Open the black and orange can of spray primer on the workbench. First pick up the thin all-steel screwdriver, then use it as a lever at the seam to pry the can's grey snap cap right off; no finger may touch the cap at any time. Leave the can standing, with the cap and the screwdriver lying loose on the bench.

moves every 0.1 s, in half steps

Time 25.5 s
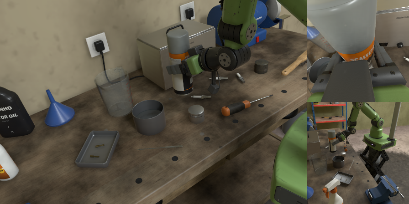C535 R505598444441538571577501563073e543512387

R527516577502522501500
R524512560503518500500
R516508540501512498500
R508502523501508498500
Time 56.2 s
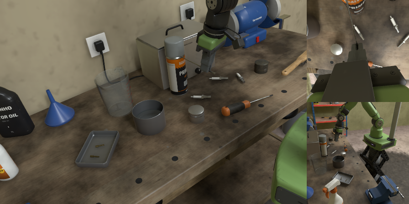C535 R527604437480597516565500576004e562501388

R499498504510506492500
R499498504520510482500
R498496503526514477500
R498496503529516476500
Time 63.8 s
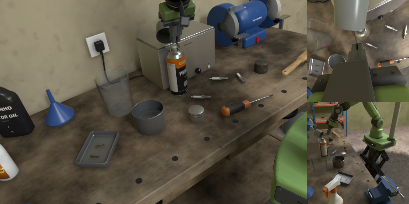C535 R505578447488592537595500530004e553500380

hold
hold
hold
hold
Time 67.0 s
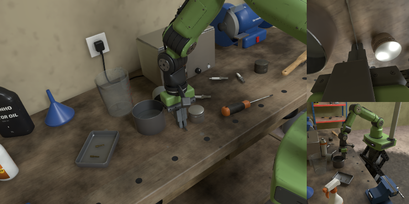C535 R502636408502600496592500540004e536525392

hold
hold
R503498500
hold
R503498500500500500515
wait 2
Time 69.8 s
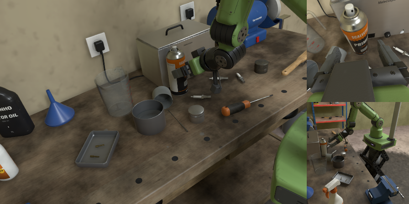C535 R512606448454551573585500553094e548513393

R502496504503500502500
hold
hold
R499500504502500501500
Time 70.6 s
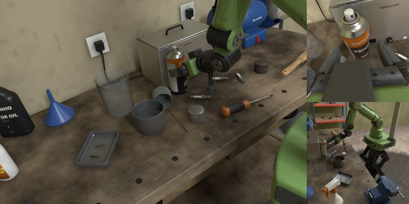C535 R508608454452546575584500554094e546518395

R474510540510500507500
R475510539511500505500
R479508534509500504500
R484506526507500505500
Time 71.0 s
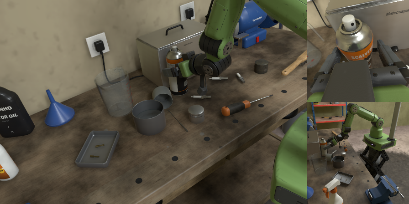C535 R503610462451539578584500553094e543525399

R491502516
hold
R502498501
hold
R503498500502500501496
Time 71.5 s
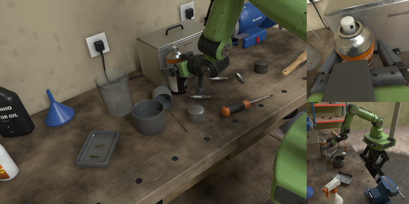C535 R502611463451538578585500553094e543527400

hold
R501498498500500500500
R501496498500500500496
hold
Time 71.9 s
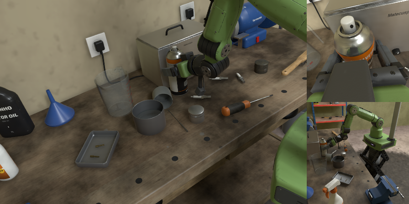C535 R502611463450537578585500553086e543527400

R503498500500500500496
hold
R503498500500500500496
hold
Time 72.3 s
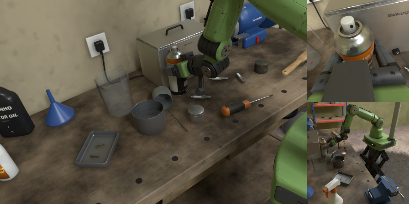C535 R502611463451538578585500553078e543527400

R501496498500500500496
hold
R501498498500500500496
R503498500
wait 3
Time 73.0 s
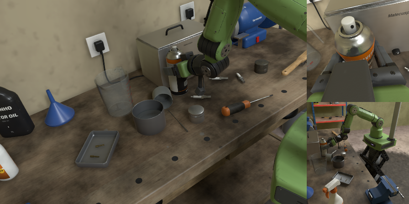C535 R502611463451538578584500553073e543527400

R504490498
R505478496
R507454490
R508434481502498501500
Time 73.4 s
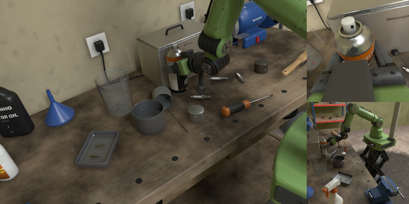C535 R503608463451538578585500553073e544524398

R506420467500494503500
R502418452500488503500
R494428432502480501500
R485444414502472501500
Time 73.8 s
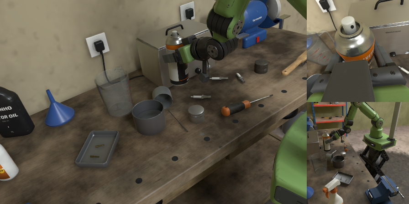C535 R503593453444538574580500560073e551510391

R472460397502466501500
R463472386502462501500
R455484376500460500500
R448492371499460502500
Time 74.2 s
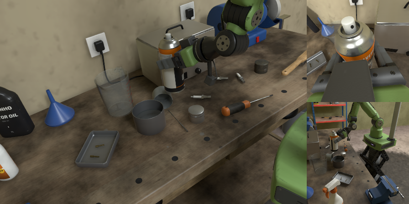C535 R496588430428538558562500578073e558504390

R444496371500458503500
R445498373500458503500
R442498377499458502500
R439500377499458502500
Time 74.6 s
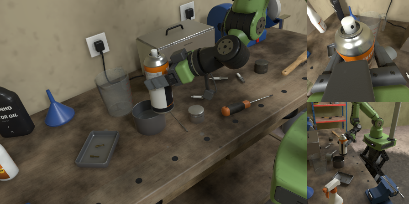C535 R484588405414538535538500593073e558508395

R438504376499458502500
R440508383500460500500
R444520392500464500500
R449530401499468502500
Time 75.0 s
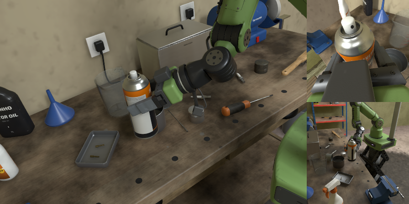C535 R471591381408538510510500599073e550514395

R458542417499474502500
R465548434500480500500
R475548448500484500500
R483544461499488502500
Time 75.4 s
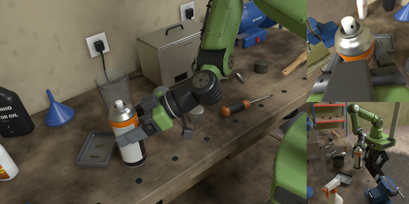C535 R462601367408538495495500600073e540527397

R492536477
R496530488
R502522494500498500500
R505516496
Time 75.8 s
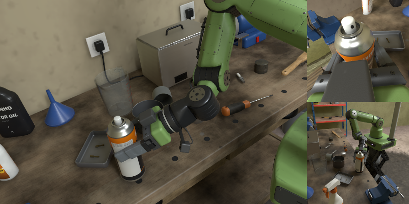C535 R461609363408538492492500600073e537538400

R504510501
R503504502
hold
R503496500
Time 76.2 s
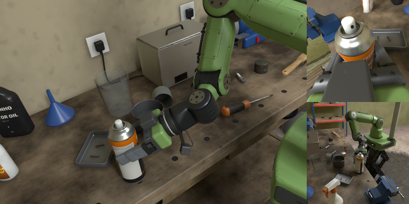C535 R461611363408538492491500600073e537540401

hold
hold
R504498501500500500521
hold
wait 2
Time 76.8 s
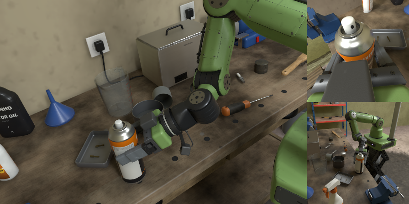C535 R461611363408538492491500600079e536540401

R503498500
hold
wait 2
R504498501
R510496500
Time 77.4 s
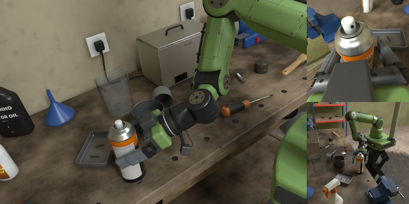C535 R461611363408538492491500600094e536540401

R519492501500500497500
R530486502501500496500
R544480504500500493500
R554472506501500488500
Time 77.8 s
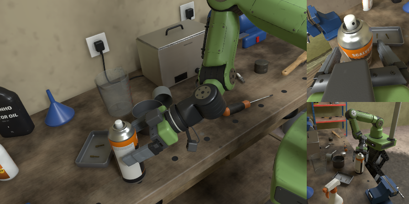C535 R466609364409541492491500600094e539536402

R563464508501500484500
R566452510502500480500
R567442513503500475500
R563430515503500468500
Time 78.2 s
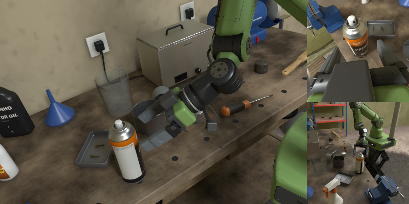C535 R479600366415553492491500600094e547512391

R559424517502500465500
R552426519503502468500
R543438518502502472500
R531456512502500480500
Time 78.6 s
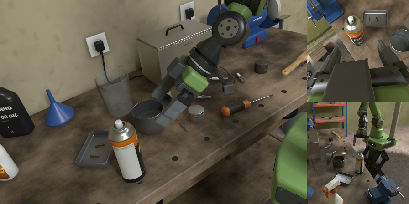C535 R489586369429570494492500600094e563490368

R519472508502500487500
R509486504
hold
hold
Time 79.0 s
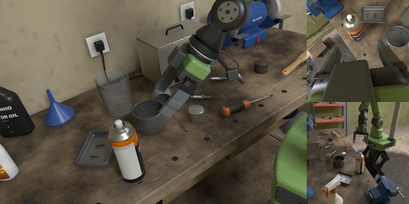C535 R492583370433574495492500600094e568487363

hold
hold
hold
hold
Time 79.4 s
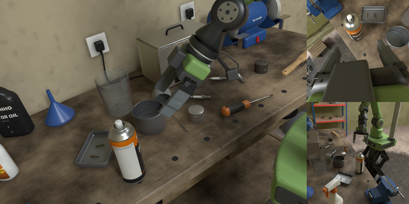C535 R491583370433574494492500600094e567487363

hold
hold
hold
hold
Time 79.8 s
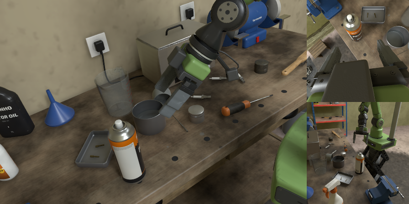C535 R491583370433574494492500600094e567487363

done
